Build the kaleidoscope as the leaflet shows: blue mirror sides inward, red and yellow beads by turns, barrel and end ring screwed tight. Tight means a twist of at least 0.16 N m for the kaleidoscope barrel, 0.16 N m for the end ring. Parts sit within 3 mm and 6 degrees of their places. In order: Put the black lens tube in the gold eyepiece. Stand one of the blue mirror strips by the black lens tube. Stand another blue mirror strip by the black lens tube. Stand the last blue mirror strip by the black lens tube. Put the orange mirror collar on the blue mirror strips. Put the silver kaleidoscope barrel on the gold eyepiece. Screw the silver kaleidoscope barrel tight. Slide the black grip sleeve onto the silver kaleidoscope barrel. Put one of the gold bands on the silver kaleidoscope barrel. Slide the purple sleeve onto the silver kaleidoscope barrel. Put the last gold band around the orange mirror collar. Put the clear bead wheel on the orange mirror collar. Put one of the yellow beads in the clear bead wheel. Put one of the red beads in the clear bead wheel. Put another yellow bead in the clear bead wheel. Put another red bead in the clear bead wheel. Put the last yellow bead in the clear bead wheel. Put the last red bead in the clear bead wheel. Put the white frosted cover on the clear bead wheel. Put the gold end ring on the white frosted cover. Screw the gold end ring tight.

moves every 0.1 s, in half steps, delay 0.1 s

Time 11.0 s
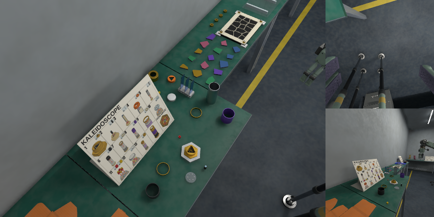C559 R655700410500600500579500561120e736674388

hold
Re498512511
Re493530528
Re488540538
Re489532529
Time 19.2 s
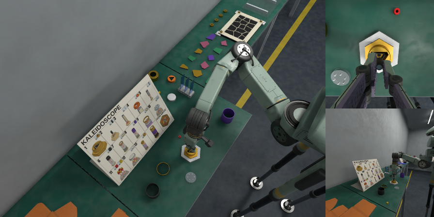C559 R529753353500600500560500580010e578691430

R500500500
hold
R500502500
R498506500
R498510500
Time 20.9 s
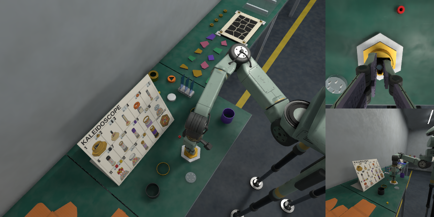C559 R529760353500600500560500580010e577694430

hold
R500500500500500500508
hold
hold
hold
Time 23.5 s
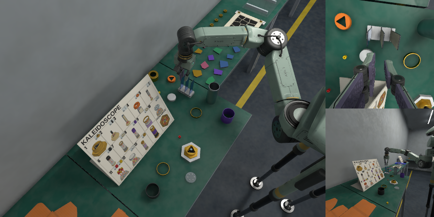C559 R522731438501600499584499446015e611681438

R498506548
R498506522502502500500
hold
hold
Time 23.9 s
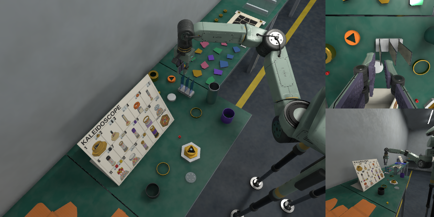C559 R521732447500600500580500440015e611682439

hold
R500506500
R500516500
R500528500
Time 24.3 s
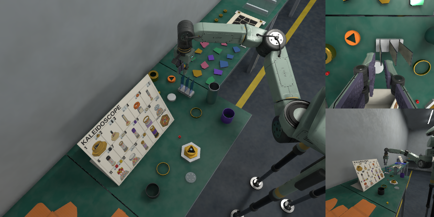C559 R521733447500600500580500440015e611682439

R500534500
R500530500
R500522500
R500510500
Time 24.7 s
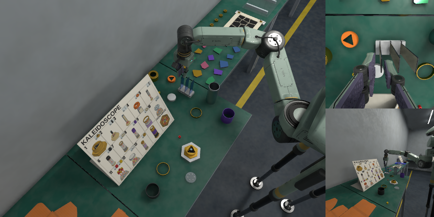C559 R521739447500600500580500440015e611685440

hold
hold
R500500500500500500485
hold
hold
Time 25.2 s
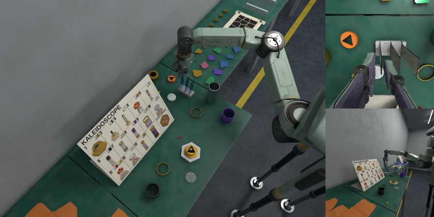C559 R521740447500600500580500440013e611686440

hold
hold
hold
hold
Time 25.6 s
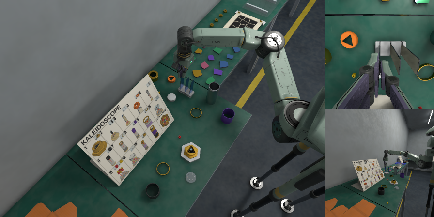C559 R521740447500600500580500440001e611686440

hold
hold
hold
R500490500
R500480500
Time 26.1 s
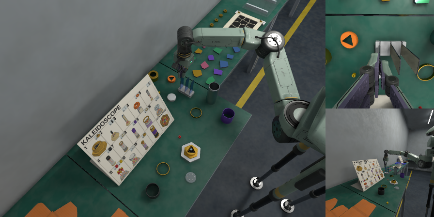C559 R521740447500600500580500440001e611686440

R498470498
R491466493
R478468472
R465472443
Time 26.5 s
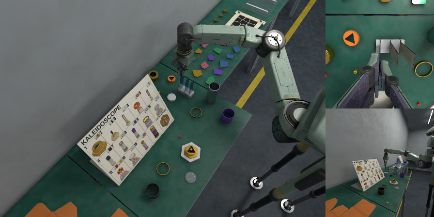C559 R521734446500600500580500440001e610683439

R465478413
R473482390
R484488379e475494492
R494490378e476504496
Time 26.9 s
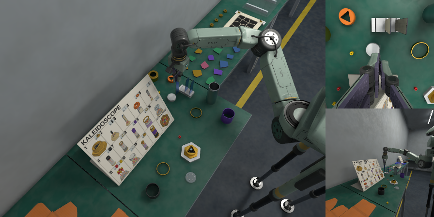C559 R514730429500600501580500440001e604679436

R500494378e475500494
R504494377
R506496377e463504491
R510498379e457514491
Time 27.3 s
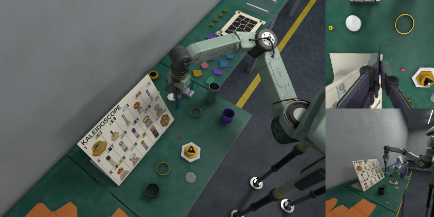C559 R514728403500600501580501440001e598678434

R510500381
R510500381
R513500383e442508479
R515502394e442518481
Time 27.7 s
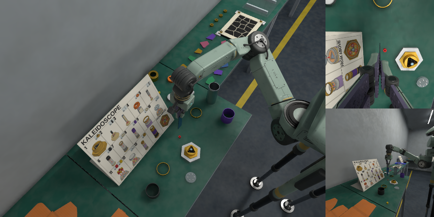C559 R517728377500600501580501440001e589678430

R518506422
R524506446
R527506466
R526508476
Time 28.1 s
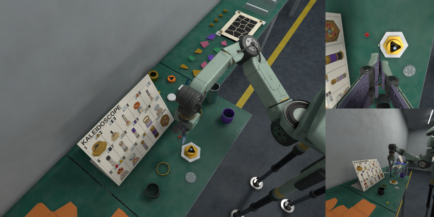C559 R521728359500600501580501440001e580679426

R517506489
hold
hold
hold
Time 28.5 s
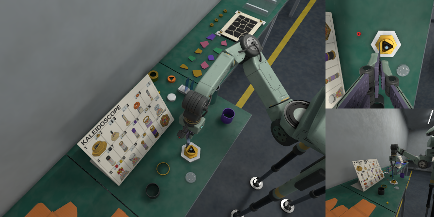C559 R525730356500600500580500440001e581679427

R502502498
R504504496
R506504496
R508504495
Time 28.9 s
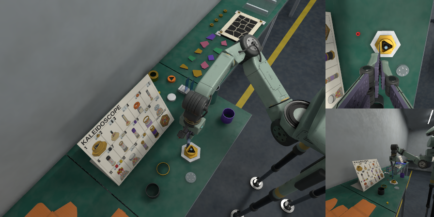C559 R526730356500600500580500440001e581679427

R508504495
R506506496
R504508498
R502510498
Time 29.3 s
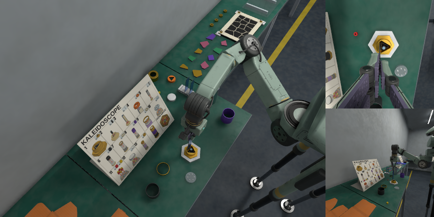C559 R527731355500600500580500440001e581679427

R500510500
R498510500
R500512500
R500512500
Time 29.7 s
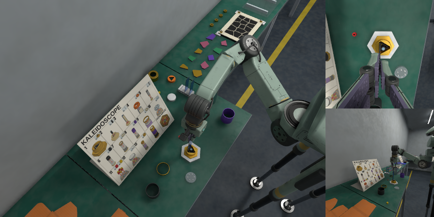C559 R527733355500600500580500440001e581680427

R500510500
R500510500
R500510500
R500510500
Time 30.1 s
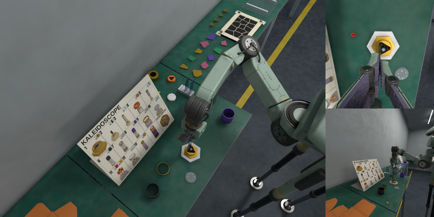C559 R527736355500600500580500440001e581681427

R500508500
hold
hold
hold
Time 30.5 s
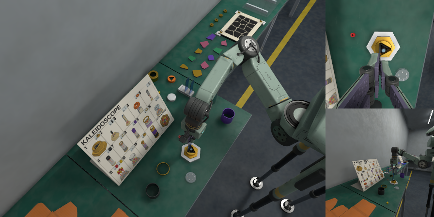C559 R527737355500600500580500440001e580681427

R500500500500500500510
hold
R500500500500500500505
hold
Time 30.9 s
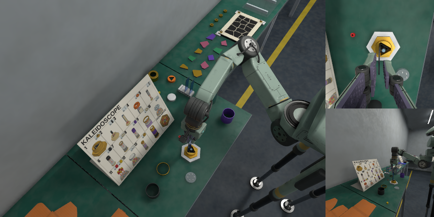C559 R527737355500600500580500440015e580681428

hold
hold
hold
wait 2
R500490500
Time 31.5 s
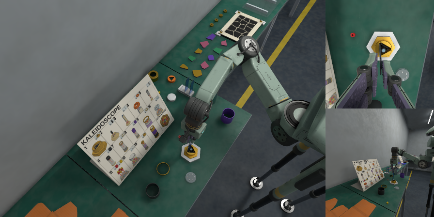C559 R527737355500600500580500440007e580681428

R500480502500500500509
R501474510
R502472522
R500476552
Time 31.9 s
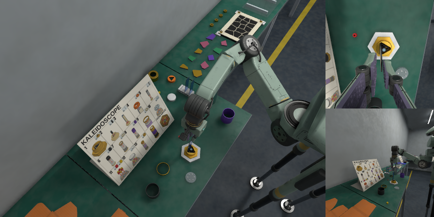C559 R527733356500600500580500440014e581680427

R500482578
R502486600
R505490610
R504492618
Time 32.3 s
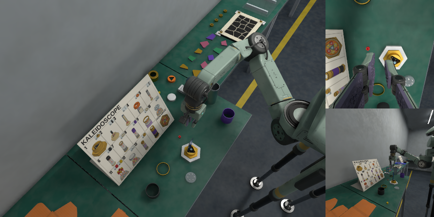C559 R527729374500600500580500440016e591682433

R503496616
R501498614
R501500616
R503502614e547502508
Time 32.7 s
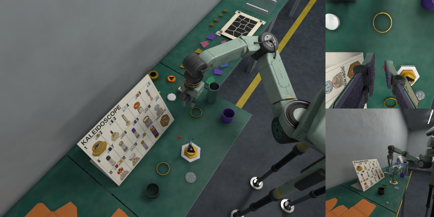C559 R527728399500600500580500440016e604687439

R501504614e546486502
R501506616e536494503
R503510612
R503514610
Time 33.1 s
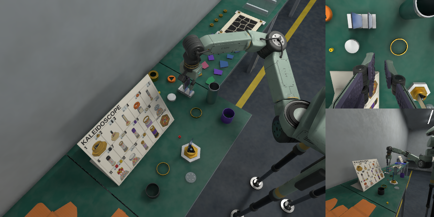C559 R527729423500600500580500440016e613687441

R502514596
R500510568
R500508544502502500500
R499504518
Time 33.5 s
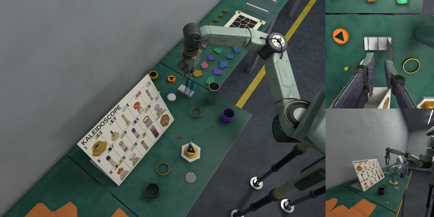C559 R528732441500600499580499440016e616690442

hold
hold
hold
hold
R500508500
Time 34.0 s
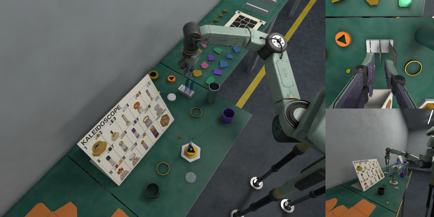C559 R528732443500600500580500440016e616691442

R500516500
R500528500500498500500
R500534500
R500532500
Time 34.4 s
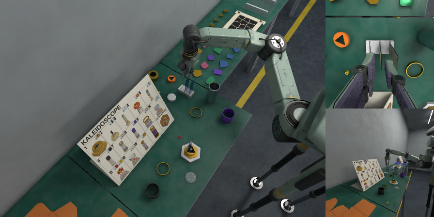C559 R528736443500600500580500440016e616692443

R500522500
hold
R500504500
R500500500500500500484
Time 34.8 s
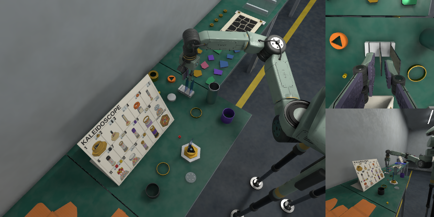C559 R528740443500600500580500440016e617695443

hold
hold
hold
hold
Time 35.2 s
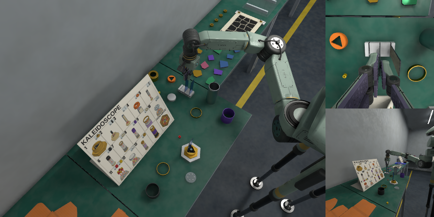C559 R528740443500600500580500440001e617695443

hold
hold
hold
hold
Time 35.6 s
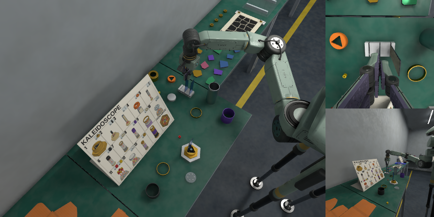C559 R528740443500600500580500440001e617695443

hold
R500492500
R500482498
R498470498
R494466497500504500500
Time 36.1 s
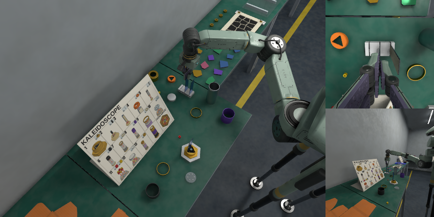C559 R528738443500600500580500440001e616694443

R478468480500514500500
R464472457500528500500
R466478427500544500500
R476482402500560500500
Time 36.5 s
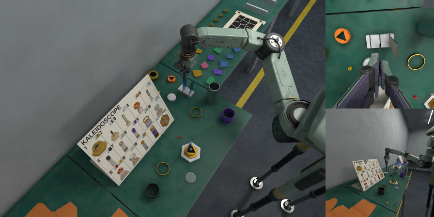C559 R524732438500600500573500432001e612689441

R493486390500572502500
R507490385498582502500
R519494388498586500500
R523496394498584500500e495480490
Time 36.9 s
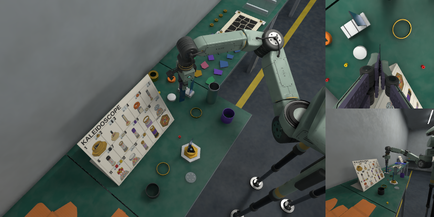C559 R522728413500600501523501403001e608679437

R528498397498584500500e492496497
R530500399496586500500e486506499
R534500397498588500500e478508500
R538500395498586498500e470506496
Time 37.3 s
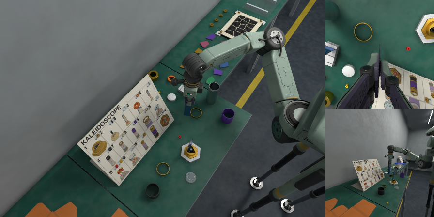C559 R528728394499600501469500405001e607678436

R539500392498580498500e463502493
R539500390498576500500e457498487
R534500399498562500500e451498484
R525500412498546498500e448498482
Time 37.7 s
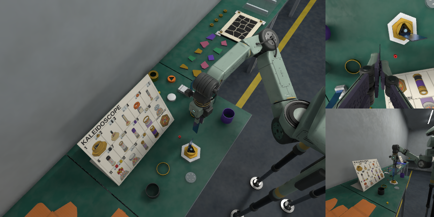C559 R536728371499600501421500439001e599678434

R505502435498530498500e452496482
R487506459498516500500e453510486
R474508476e453528492
R471508484e459524491
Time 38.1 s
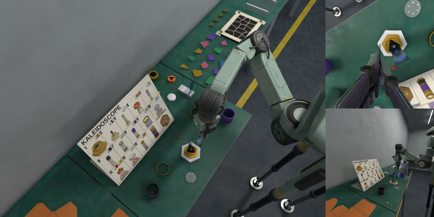C559 R538728357500600500408500460001e589678430

R479504492
R494502497
hold
hold
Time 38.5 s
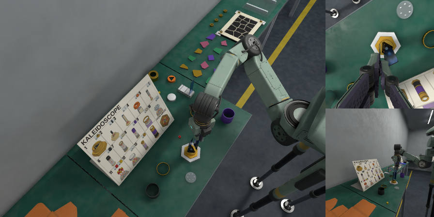C559 R534730354500600500408500460001e583681429

R498500500
R496502498
R494504498
R492504499
